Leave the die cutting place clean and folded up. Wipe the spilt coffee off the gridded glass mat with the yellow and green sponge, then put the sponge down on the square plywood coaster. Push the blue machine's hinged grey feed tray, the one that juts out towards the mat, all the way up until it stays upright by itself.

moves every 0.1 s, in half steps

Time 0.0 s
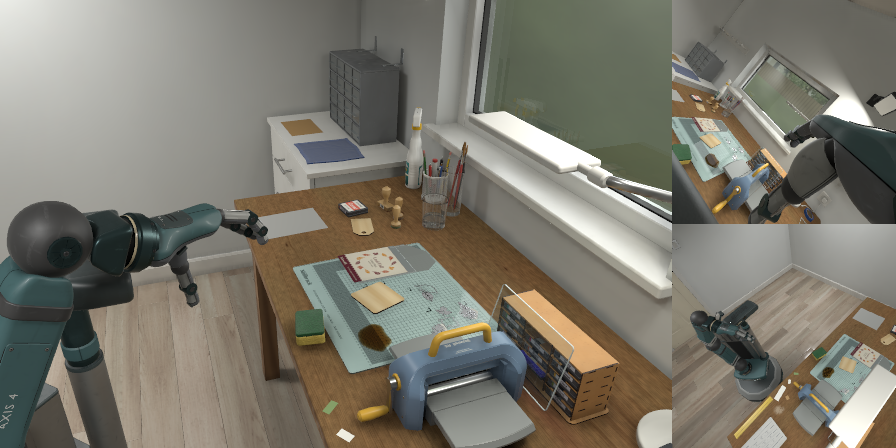C528 R459597410533588535566452558096t515488623i521606624m504606625e398646346

hold
R500496500
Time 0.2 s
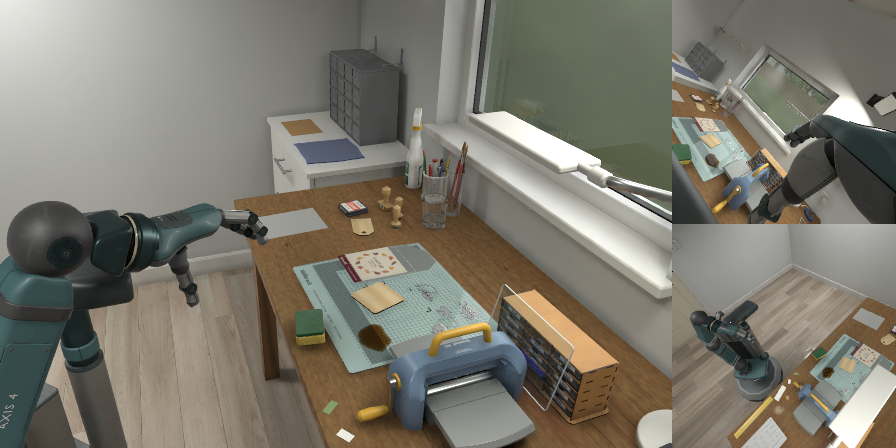C528 R459597410533588535566452558096t515488623i521606624m504606625e398646346

R500490500e500490500
R500480500e498478498
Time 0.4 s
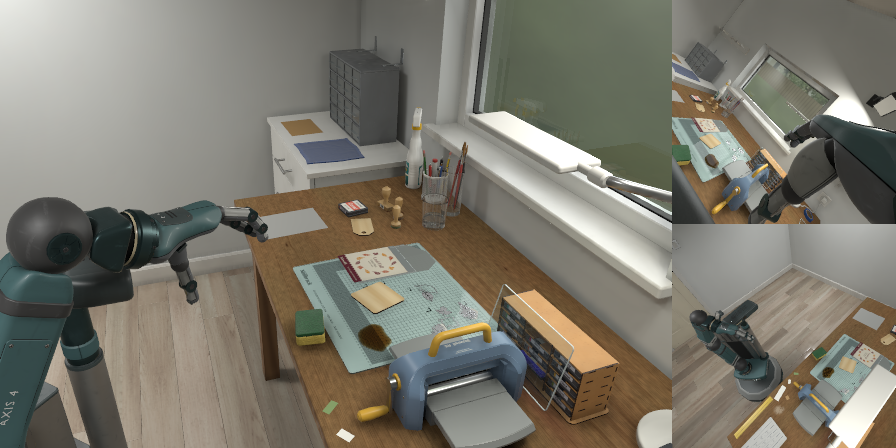C528 R459596410532588535566452558096t515488623i521606624m504606625e399646347

R500468500e496468496
R500460500e500460500
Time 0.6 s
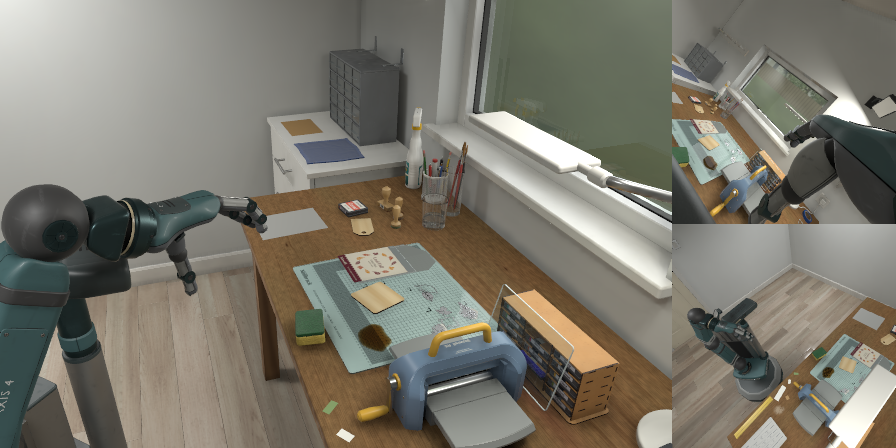C528 R459592410533588535566452557096t515488623i521606624m504606625e399642347

R500452500e506456506
R500448500e512456512
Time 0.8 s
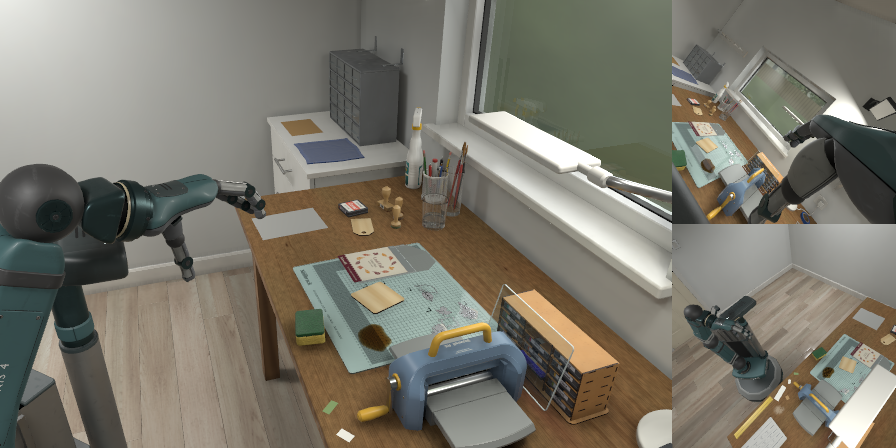C528 R459586410533588535566452557096t515488623i521606624m504606625e399637347

R500454500e506458506
R500458500e500460500
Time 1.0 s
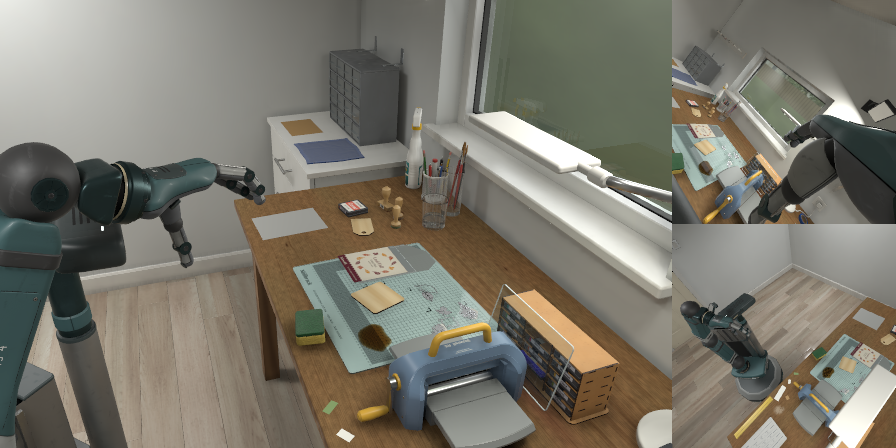C528 R459581410532588535566452558096t515488623i521606624m504606625e400633348

R500460498e498458498
R500460500e500460500
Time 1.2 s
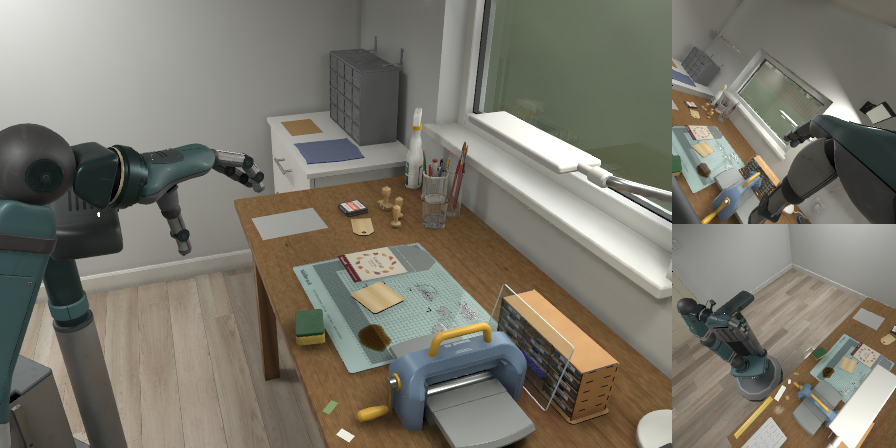C528 R459577410532588535567452557096t515488623i521606624m504606625e400628348

R500460500e500460500
R500458500e500460500
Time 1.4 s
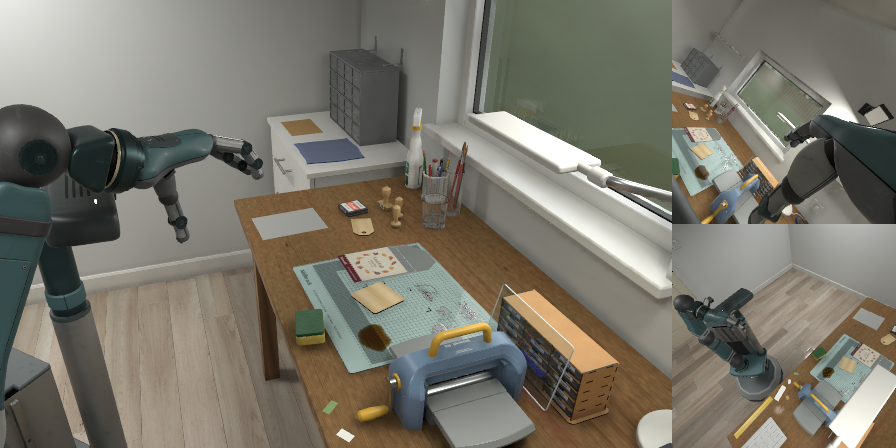C528 R459572410532588535566452558096t515488623i521606624m504606625e400624348

R500458500e500458502
R500460500e498460498
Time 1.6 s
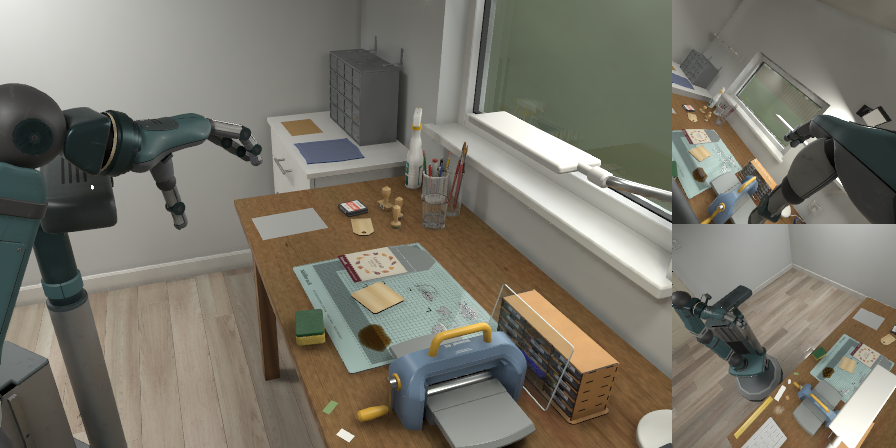C528 R459568410532588535566452558096t515488623i521606624m504606625e400619349

R500460500e498460498
R500458500e500460500
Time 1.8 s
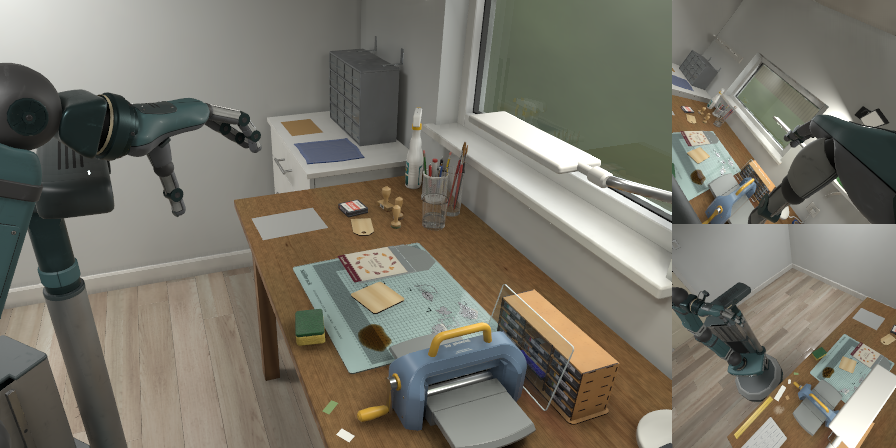C528 R459563410533588535566452557096t515488623i521606624m504606625e400615348

R500458500e502458502
R500460500e500460500
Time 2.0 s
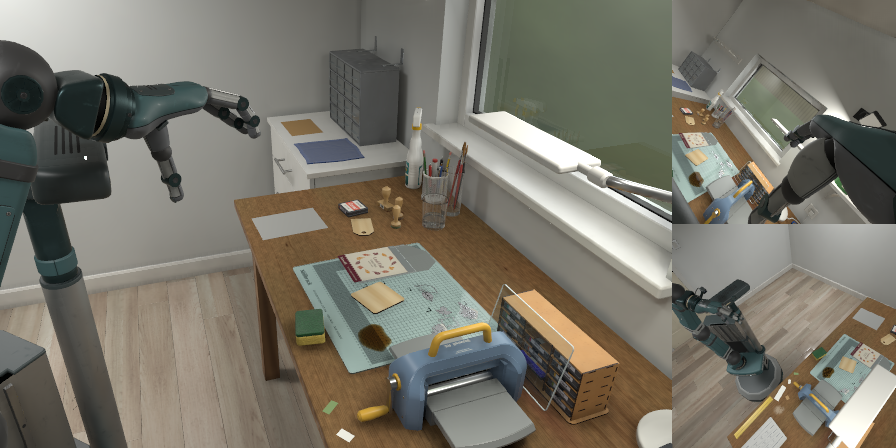C528 R459559410532588535566452558096t515488623i521606624m504606625e401610349

R500460500e498460498
R500460500e498460498
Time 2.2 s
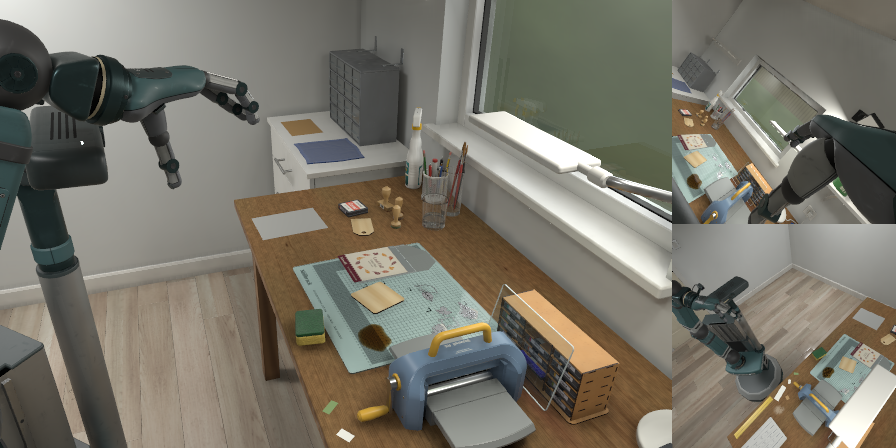C528 R459554410532588535566452558096t515488623i521606624m504606625e400606349

R500460500e498460498
R500462500e498460498
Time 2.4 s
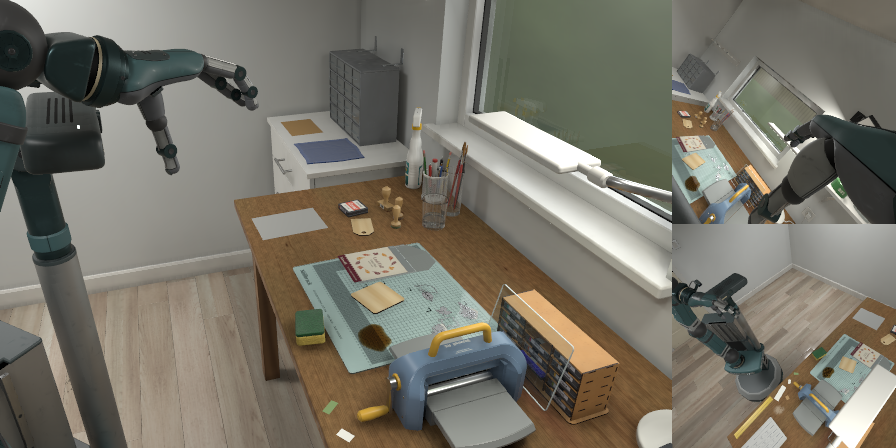C528 R459550410532588535566452558096t515488623i521606624m504606625e400601348

R500460500e498460498
R500462498e494460494
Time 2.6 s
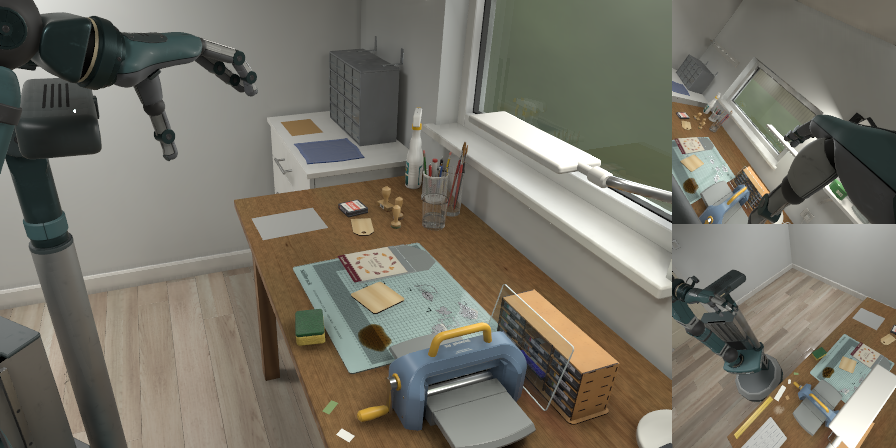C528 R459545410532588535566452558096t515488623i521606624m504606625e400597348

R500472498e486464486
R498482498e488476488
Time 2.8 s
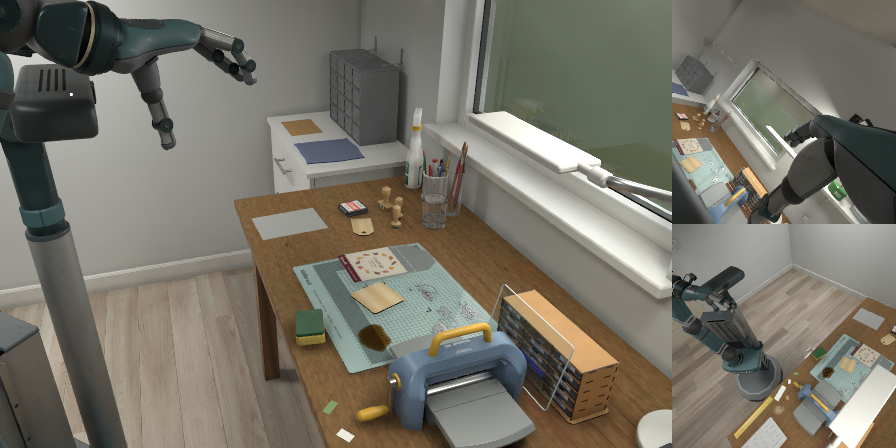C528 R459543410533588535567452557096t515488623i521606624m504606625e399593347

R500492500
hold
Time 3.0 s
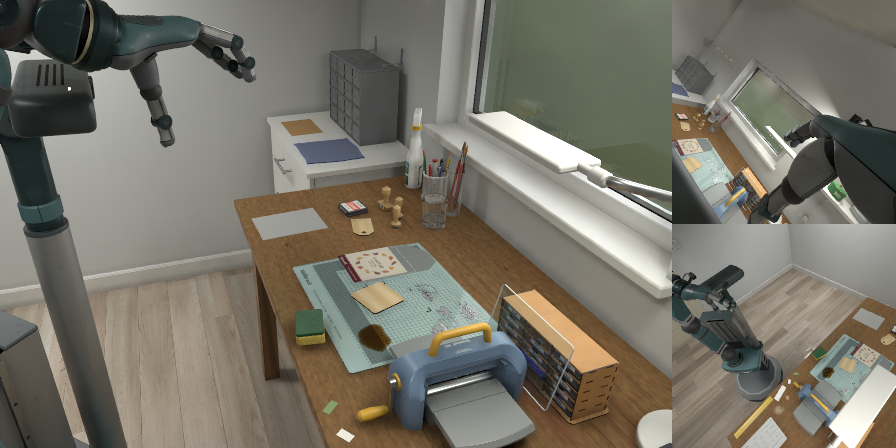C528 R459542410533588535567452557096t515488623i521606624m504606625e398591346

hold
hold
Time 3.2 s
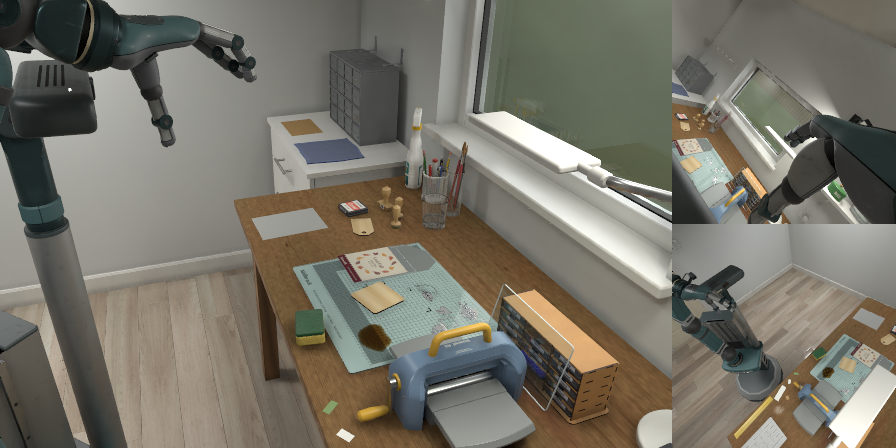C528 R459542410533588535566452557096t515488623i521606624m504606625e398591346

hold
R500500500t500497499i500504498m500502499
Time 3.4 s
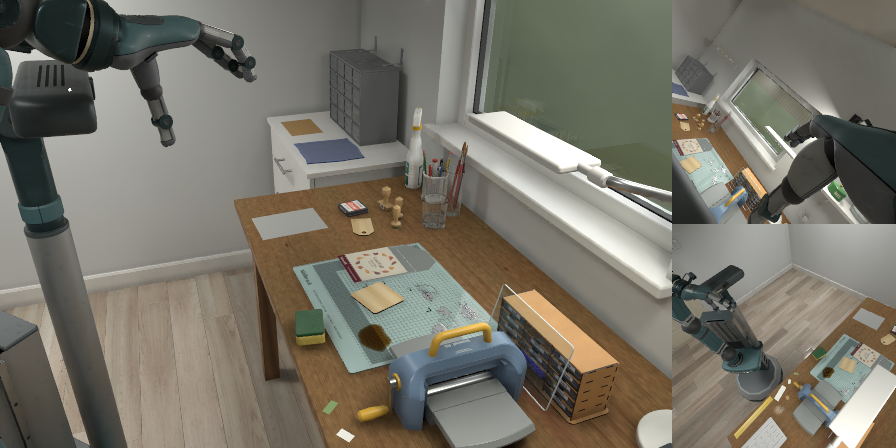C528 R459542410533588535566452557096t515488623i521606624m504606625e398591347

Rt499489495i500513494m500508496
Rt499482489i500519488m500513491
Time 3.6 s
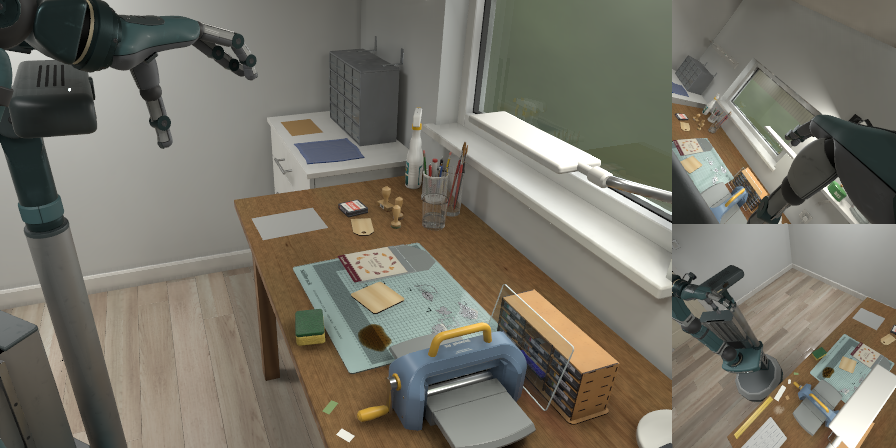C528 R459542410533588535566452557096t514481620i521612622m504611623e398591346

Rt503480486i500520486m500519486
Rt502486488i500514488m500513490
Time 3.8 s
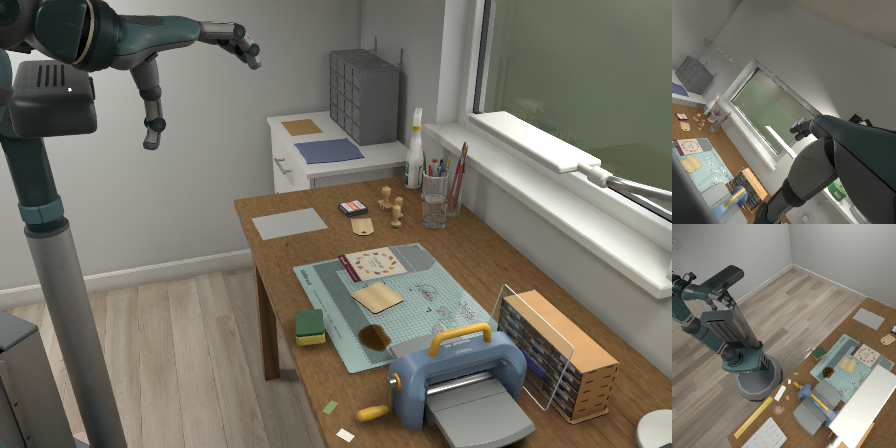C528 R459542410533588535566452557096t516468611i521625612m504623614e398591346

Rm500511492
Rt497497497
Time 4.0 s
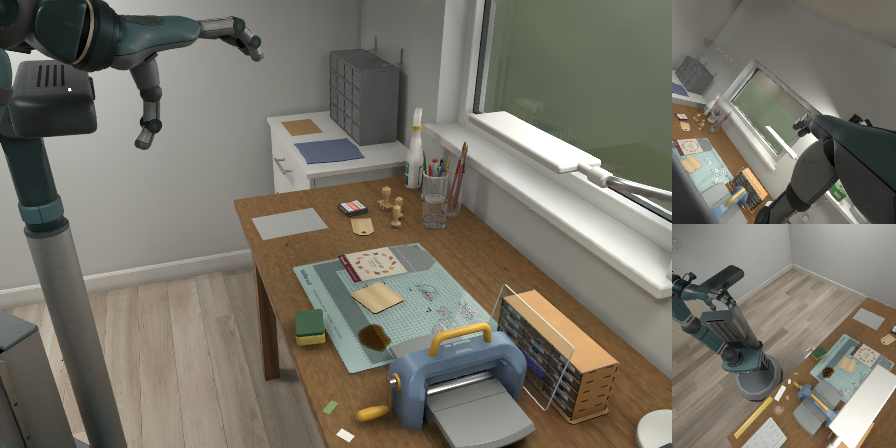C528 R459542410533588535566452557096t516464607i521630608m504628610e398591346

Rt499499498m500503497
R502500500t499504504i500491507m500493506
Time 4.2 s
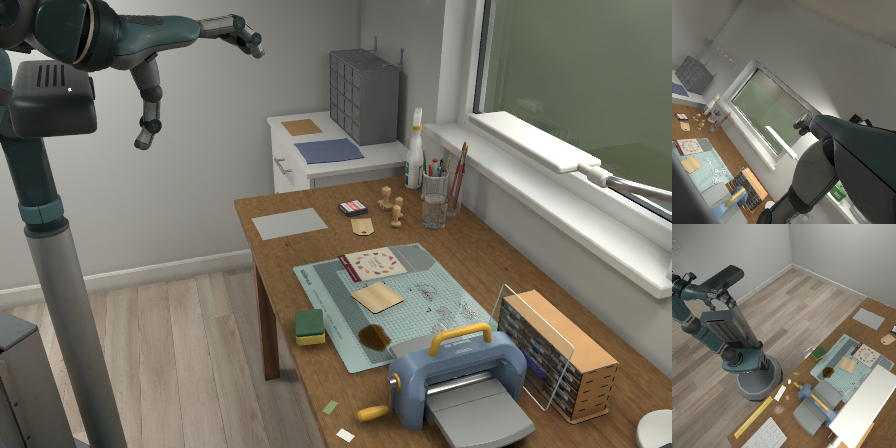C528 R459542410533588535566452557096t515464606i521630608m504630609e398591346

R516506504496502498500t500512509i500486510m500488510
R536516508492504498500i500492506m500489509
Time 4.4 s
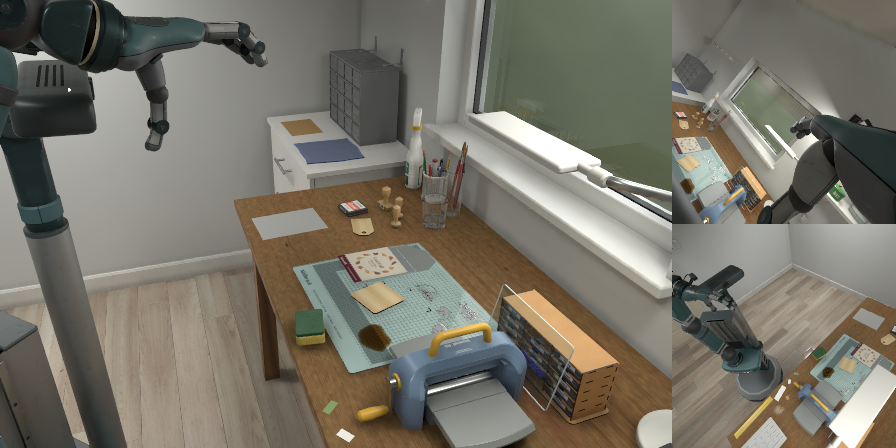C528 R461543410534588533567453558096t515471613i521620615m504622616e398591347

R558528514488506496500t500509506i500494504m500494504
R572540518486504494500t501502502m500499499
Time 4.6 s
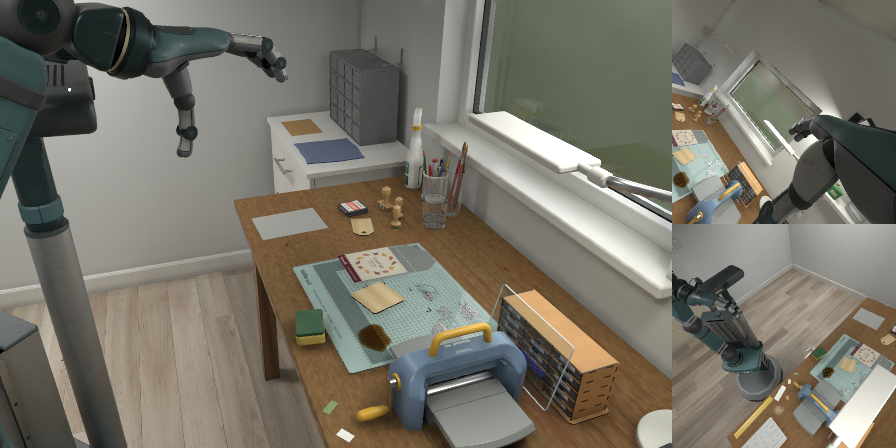C528 R468547412535589528567455559096t515476616i521618617m504618618e399591348

R576552523484500494500t500506503i500490505m500496501
R576564531482498494500t500497498i500499501m500499501
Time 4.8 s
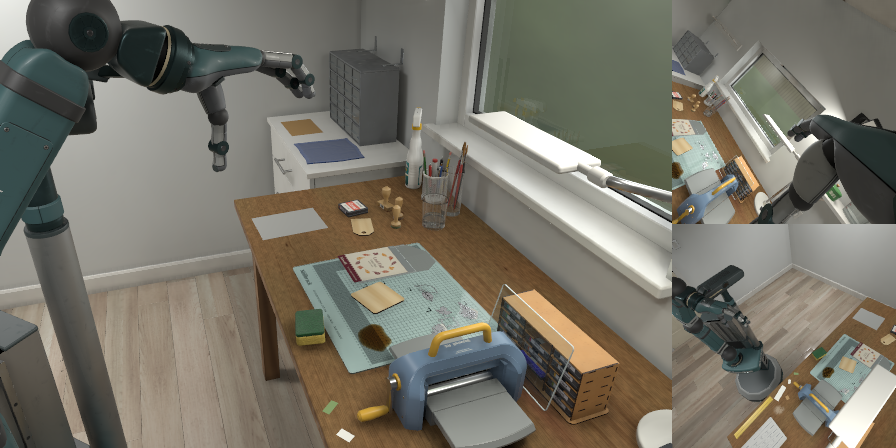C528 R477553415537590523566457562096t515478617i521613619m504616618e400591350

R570572538482494494500t500499499
R560578542484490494500t500502501i500499500m500499500
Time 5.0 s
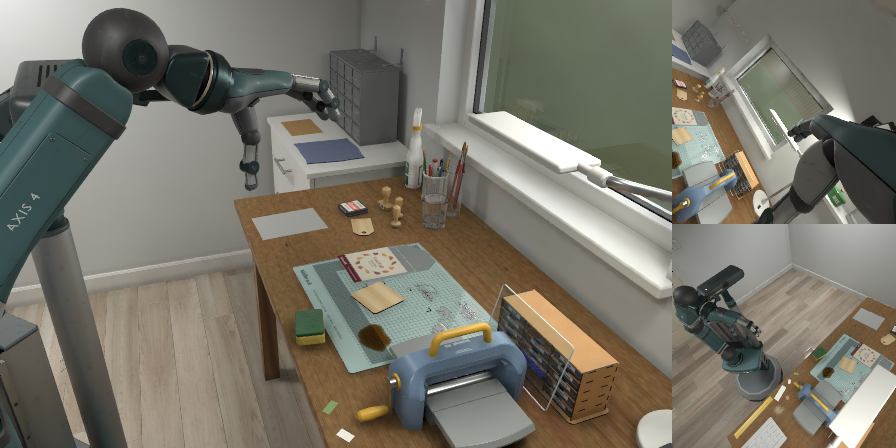C528 R484562419538591517563461566096t515476616i521616618m504617619e401591351

R550580546484488494500t500515506i500489504m500494502
R544582550486486494500t500501501i500501500m500501500
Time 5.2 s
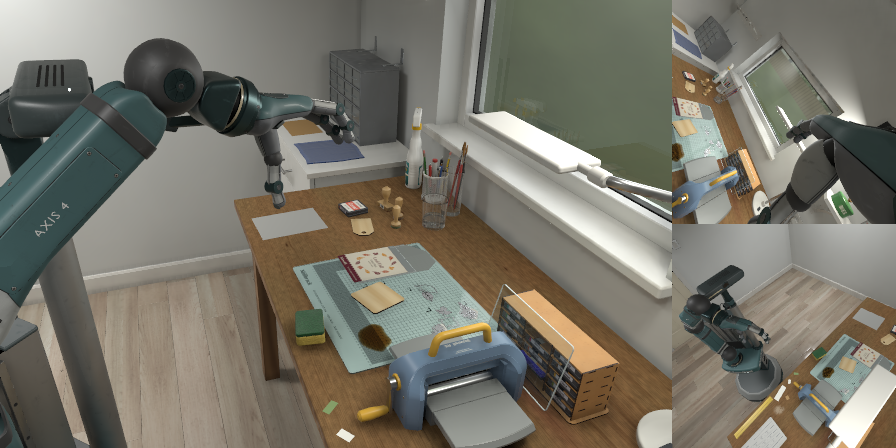C528 R490571424540591514559463572096t515484620i521609621m504613620e402590351

R536584556486486494500t500496499i500505498
R530584558486484494500
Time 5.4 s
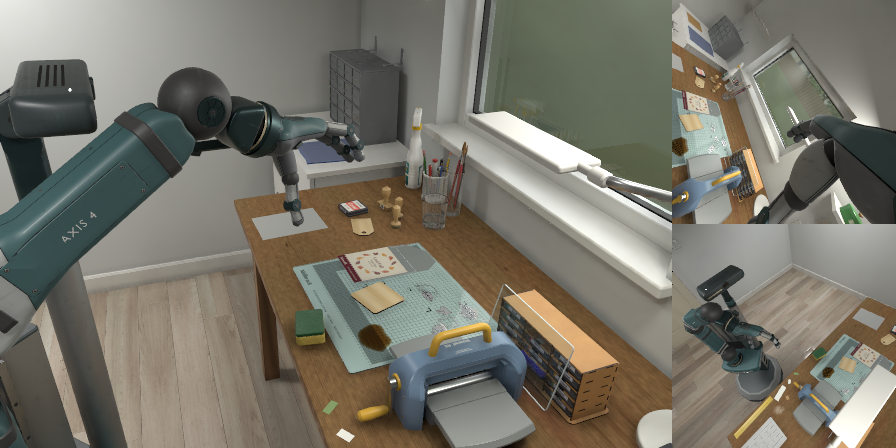C528 R494580430541591511554466577096t515479618i521615619m504617619e403590351

R524584560488484494500t500496498
R520586562488484496500
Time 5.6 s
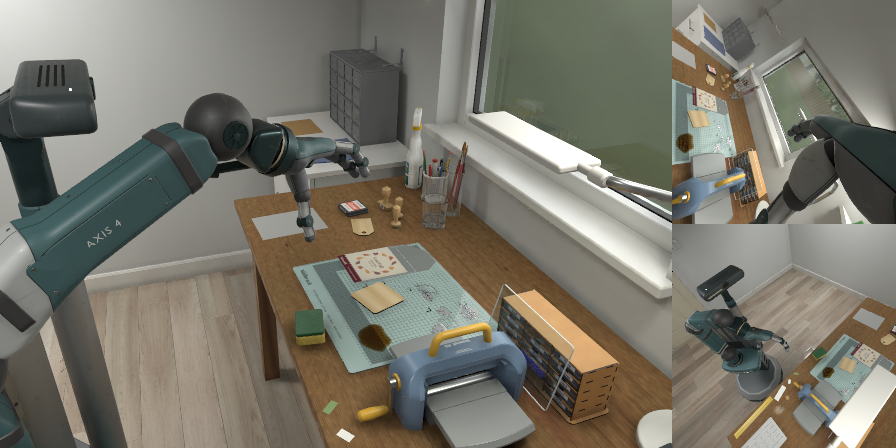C528 R497589436542590509549469582096t515477617i521616618m504617619e404590352

R514586562488484496500
R510584564490482496500
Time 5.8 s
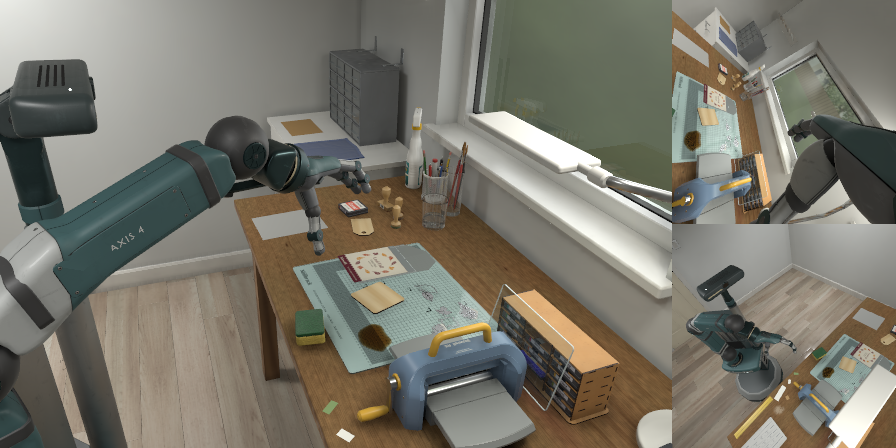C528 R498599443543590508543472586096t515477617i521616618m504617619e406590354

R504582566490482494500
R500584568490482496500
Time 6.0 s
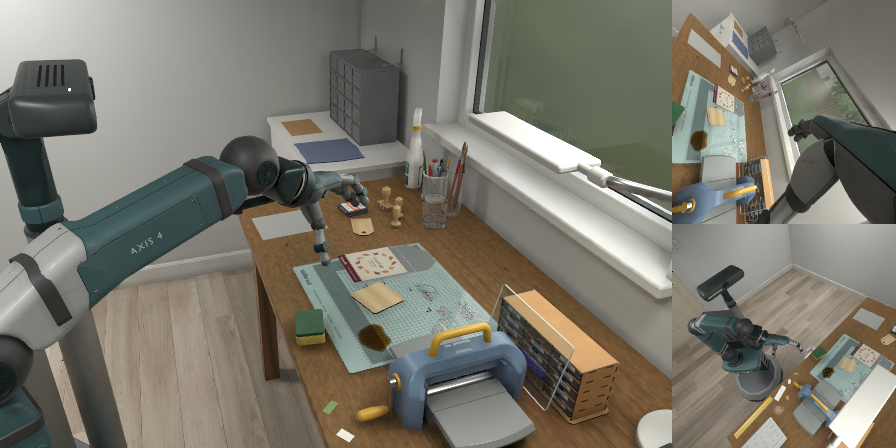C528 R499608450544590507537475590096t515477617i521616618m504617619e409590356

R496586568490482496500
R492584568492482494500
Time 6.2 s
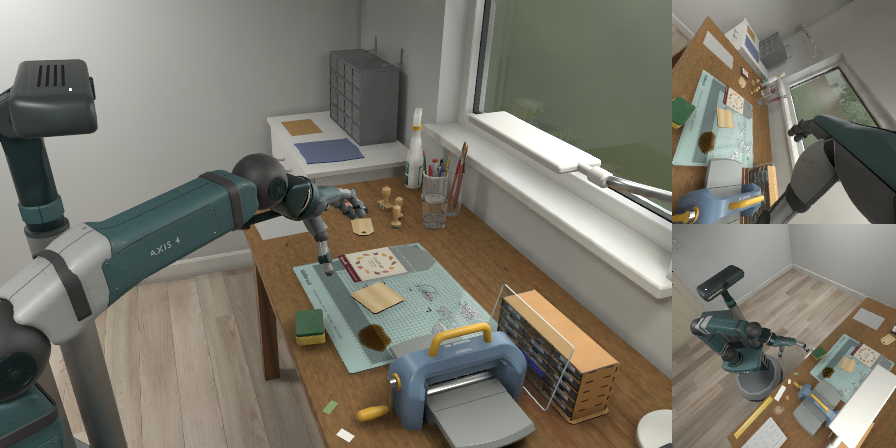C528 R499618457545589506530478593096t515477617i521616618m504617619e412590359

R486582568492482494500
R484582568492482496500
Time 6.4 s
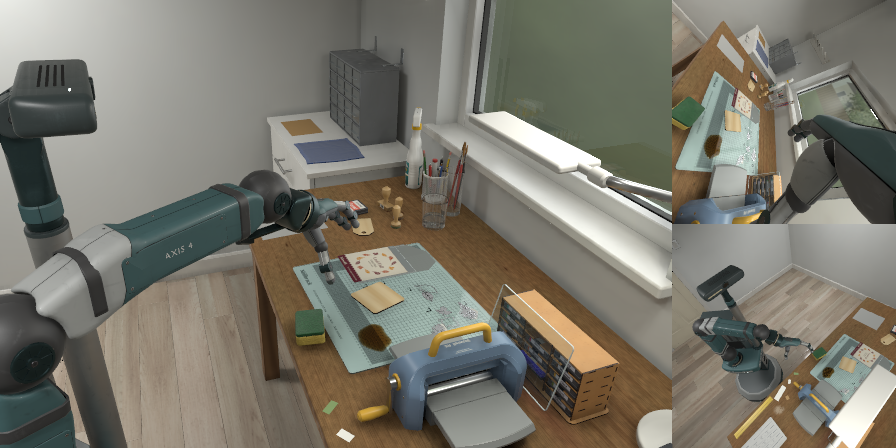C528 R498627465546588507523481595096t515477617i521616618m504617619e414590363

R480584568492482496500
R478582568492482496500
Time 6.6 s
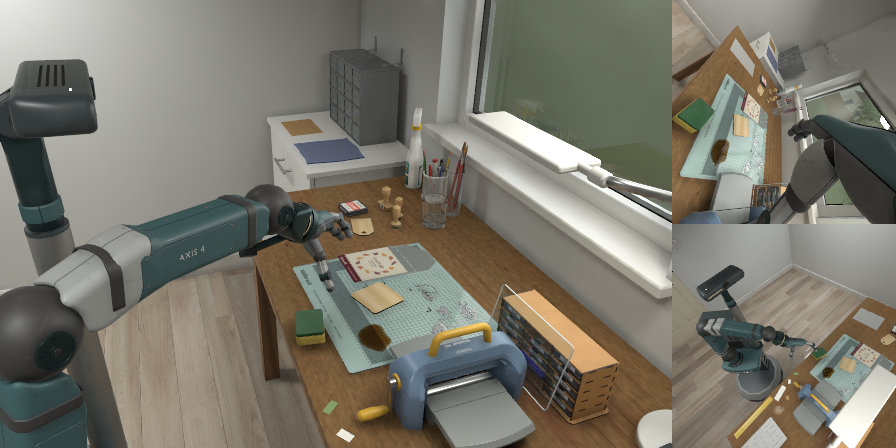C528 R496636472547588507516484597096t515477617i521616618m504617619e417590367

R474580566494482496500
R472582566494482494500
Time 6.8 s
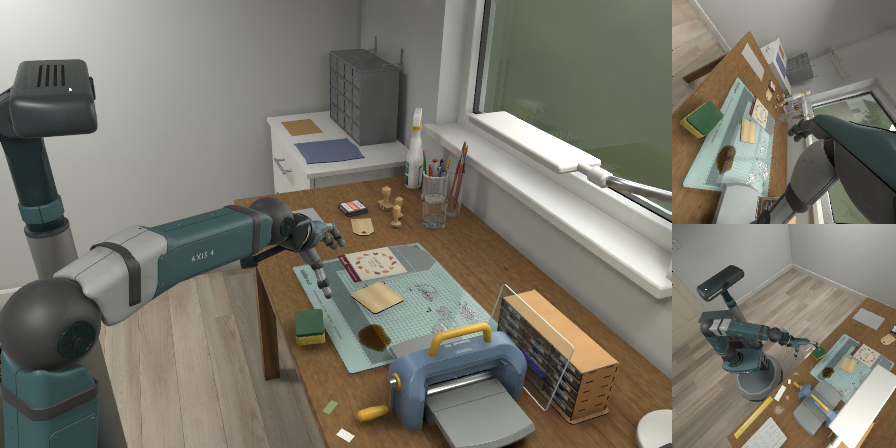C528 R494645479548587508509486599096t515477617i521616618m504617619e420591372

R470580566494482494500
R466582566494482496500
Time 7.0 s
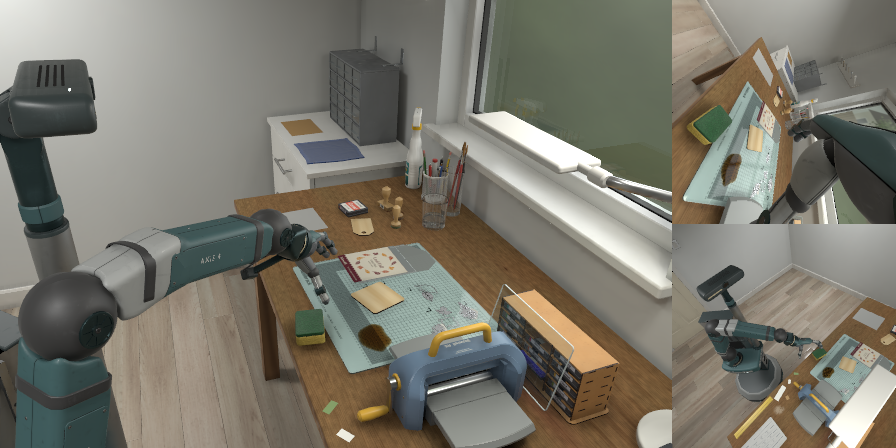C528 R491654486549587509502489599096t515477617i521616618m504617619e422593377

R464580564494484496500
R462580562496484496500
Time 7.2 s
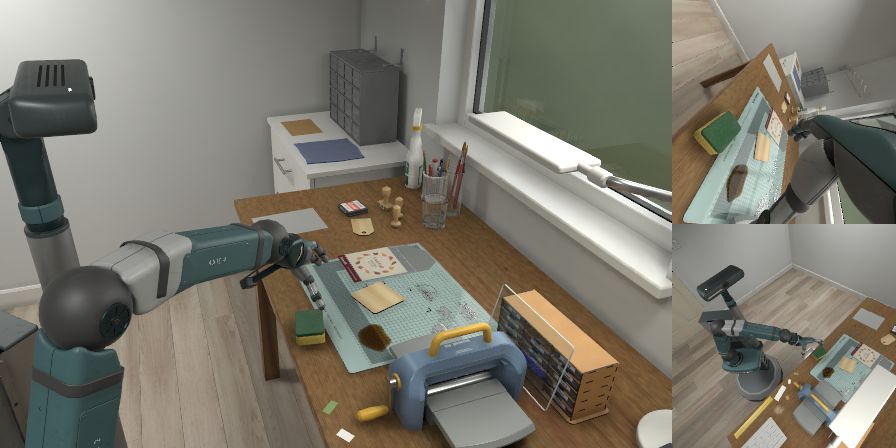C528 R487662493550586510496491599096t515477617i521616618m504617619e424595383

R460580562496484496500
R460578562496484496500
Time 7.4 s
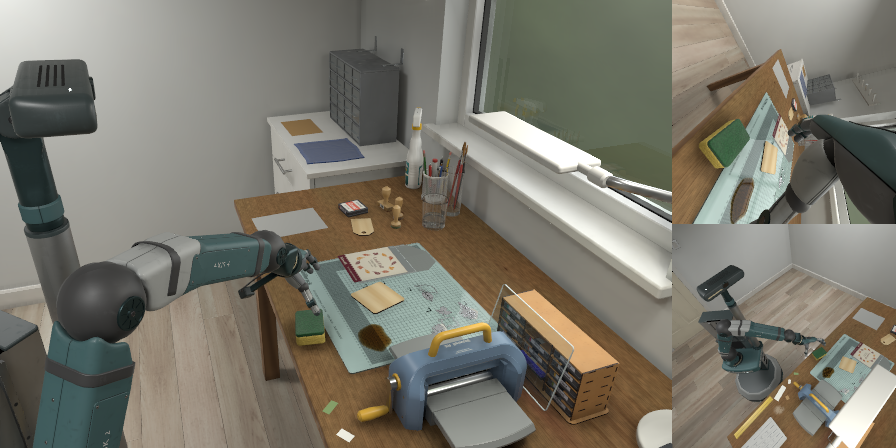C528 R484671500550586511490493599096t515477617i521616618m504617619e426597389

R462572558498486496500
R464562550498488498500
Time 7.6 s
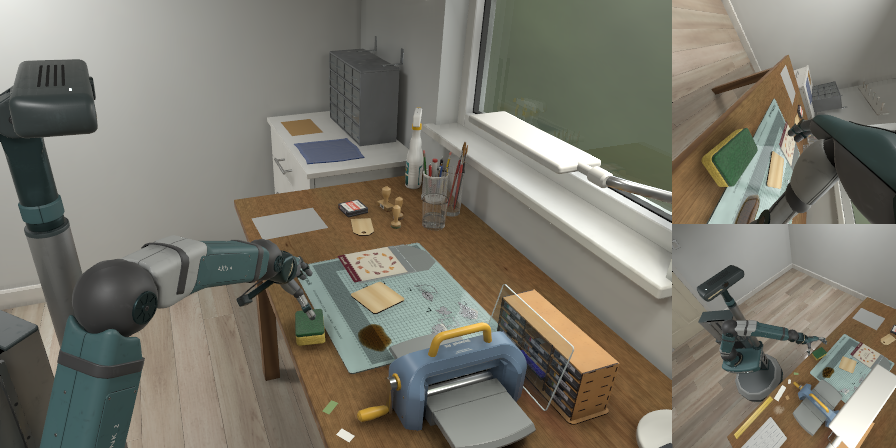C528 R480679506551585513485494599096t515477617i521616618m504617619e428600395

R472546536498492498500
R482528524500494498500
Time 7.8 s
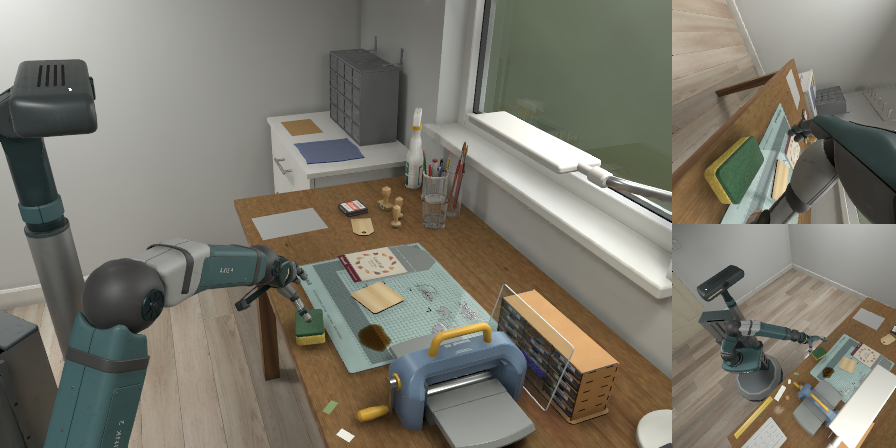C528 R478684510551585514481495598096t515477617i521616618m504617619e428602399

R490512510
hold
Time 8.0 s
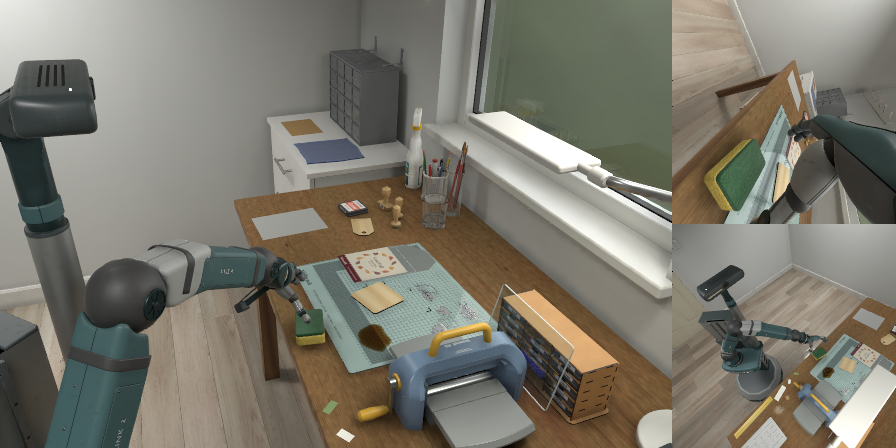C528 R477684511551585515481495598096t515477617i521616618m504617619e428603401

R498500500
hold
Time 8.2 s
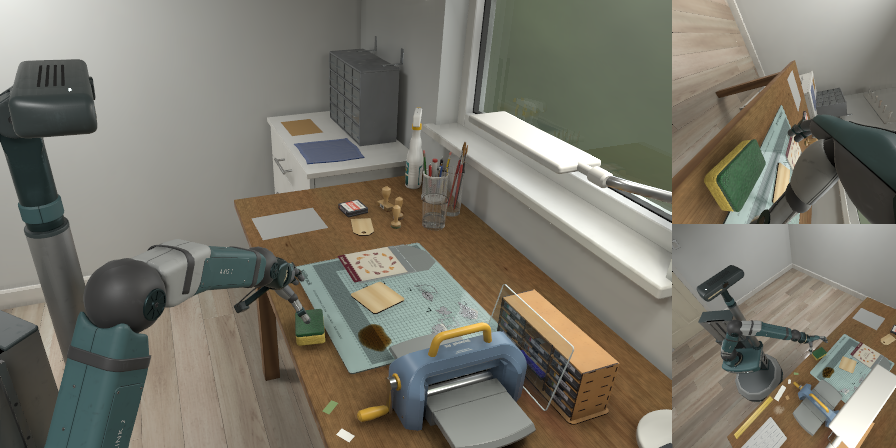C528 R477685511551585515481495598096t515477617i521616618m504617619e428603401

R500502500t500502501i500499501m500498501
R500514500t500504502i500497502
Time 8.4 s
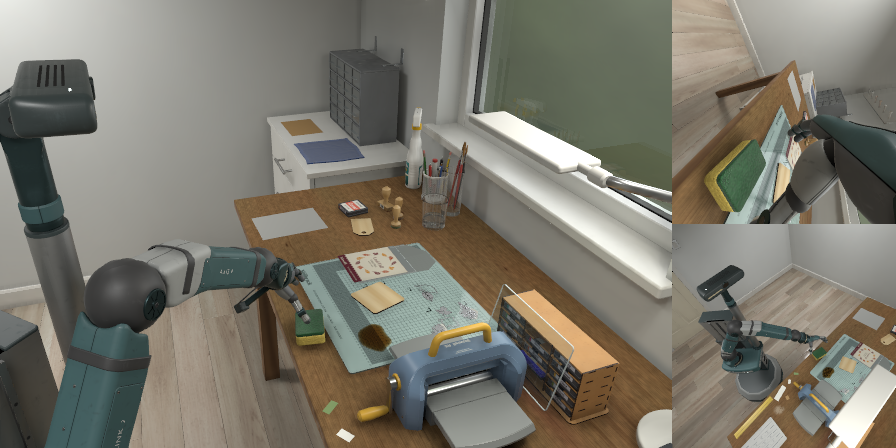C528 R477685511551585515481495598096t515478617i521616618m504616619e428603401

R502530498498500500500t500502501i500496502m500496502
R504546498t500506502i500495502m500498501
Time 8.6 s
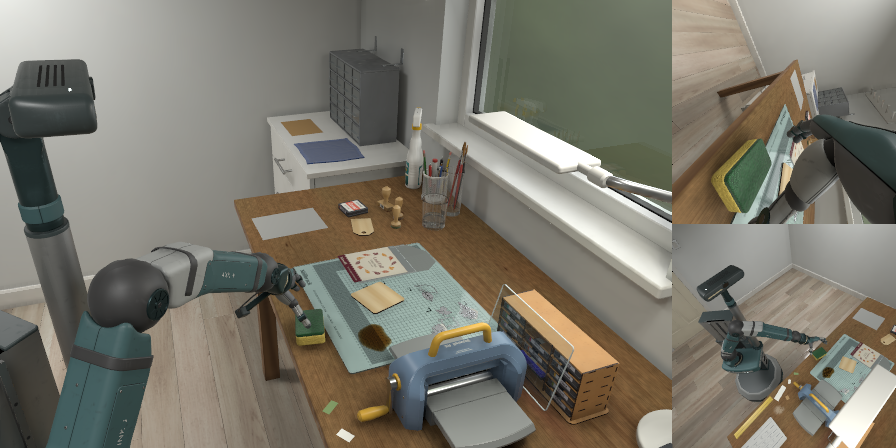C528 R477689510551585514481495598096t515480618i521613620m504614620e429604402

R506554500500502502500t500516505i500489504m500494502
R506554500500502502500t500505504i500491505m500491505
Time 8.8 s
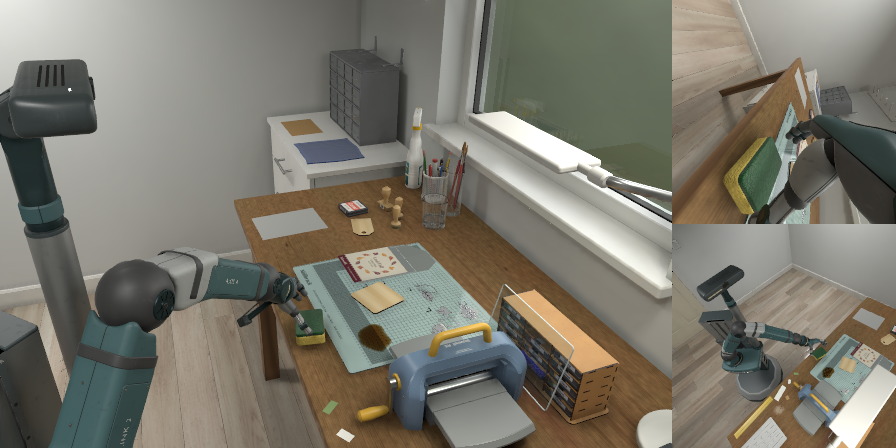C528 R478695511550585513482495598096t515488621i521607622m504611622e430606404

R506548500t500505503i500493504m500489504
R504538500t500504502i500493502m500490503
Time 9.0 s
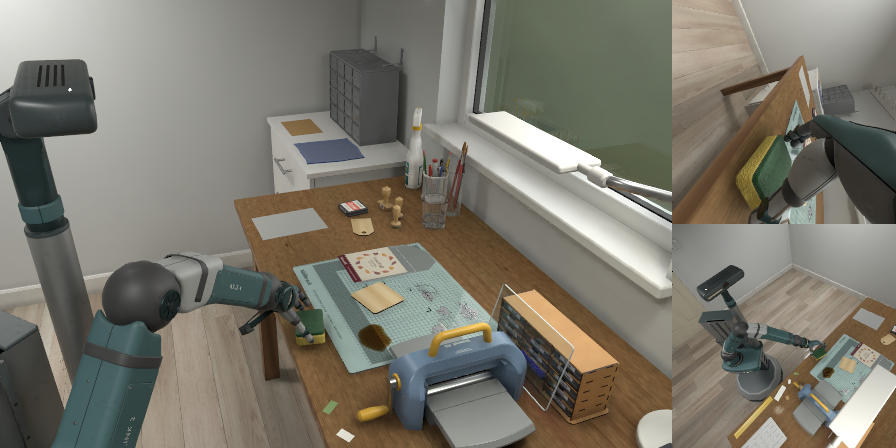C528 R478700511551585513482496598096t515489623i521604625m504604625e431608406

R504528500500500500500t500509502i500491501m500489501
R502516498t500507501i500494500m500494500
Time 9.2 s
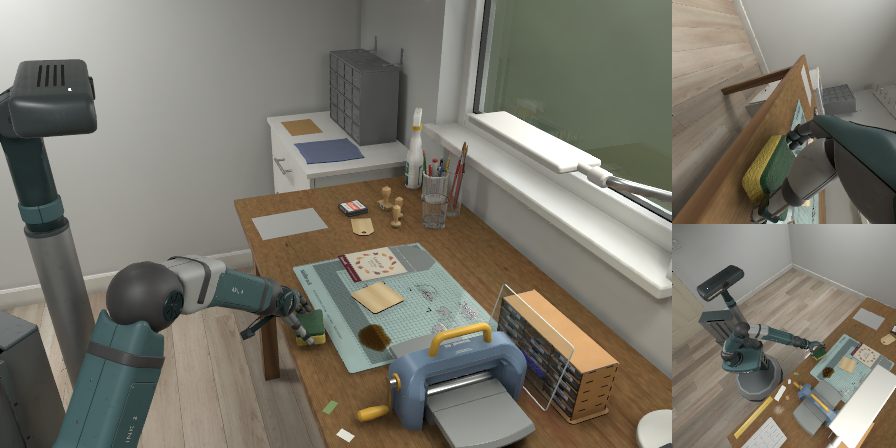C528 R479703511551585513482495598089t515494624i521599625m504598625e432609408

R502506498t500506500i500494500m500495500
Rt500510501i500493501
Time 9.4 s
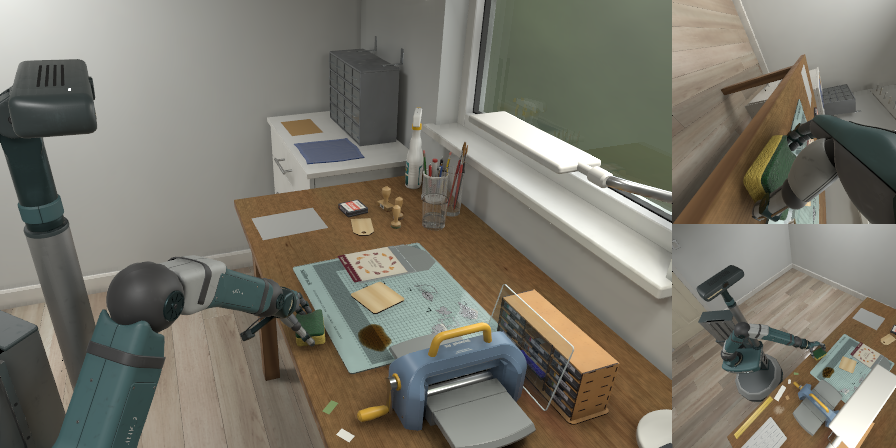C528 R479703511551585513482495598086t515496624i520598625m504597625e432609408

Rt501527501i500482502m500490500
Rt502541497i500472500m500485499
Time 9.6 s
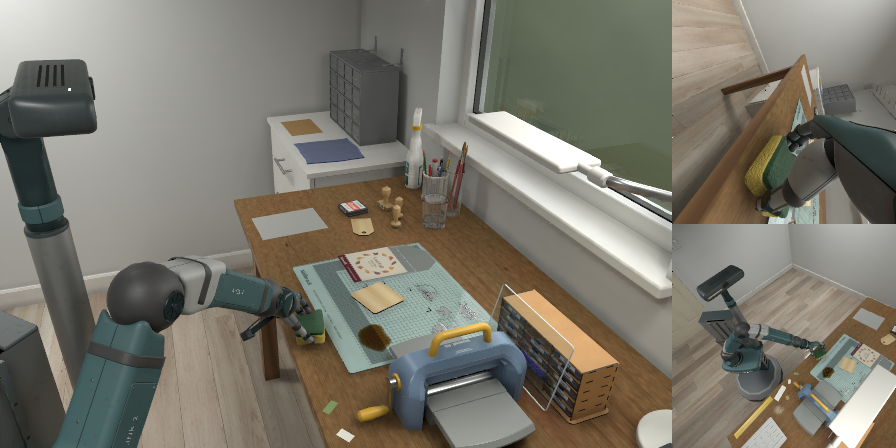C528 R479703511551585514482495598070t515507625i520592626m504593625e432609408

Rt502531497i500478500m500488499
Rt501517497m500491499
